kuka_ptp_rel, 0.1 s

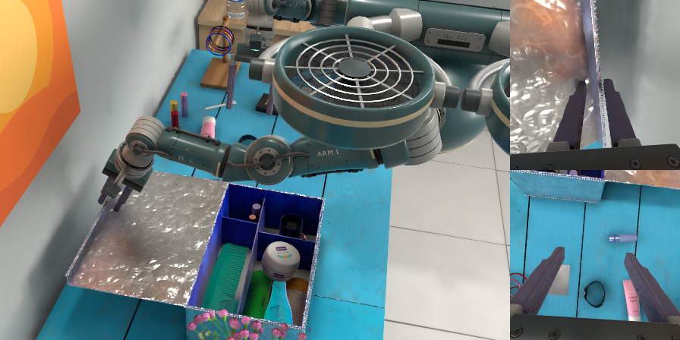R joints 67 38 -55 105 -92 92 -29, 344 -74 210, 1 42 -91, 100 0 1, 80. L joints 68 14 -31 34 39 -71 -87, 568 216 137, 43 -11 -89, 90 0 44, 23. Torso joints 530. Camera 134 1084 1041, 12 -75 -65, -98 -19 4

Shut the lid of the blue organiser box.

L: PTP_REL {A1 -0.21, A2 0.16, A3 -0.06, A4 0.56, A5 -0.13, A6 -0.10, A7 0.21}
L: GRIP(20.3)
